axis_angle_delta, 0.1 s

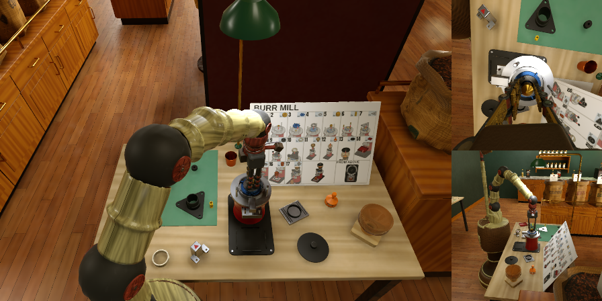R 291 -490 213, 0 0 -100, 96 -30 0, 31. Base. Camera -230 -119 1084, 59 -31 -75, -47 -88 -1

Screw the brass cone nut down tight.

position: 0.1 0.0 0.0; rotation: 0.02 0.02 1.00 4.0; gripper: 1.7
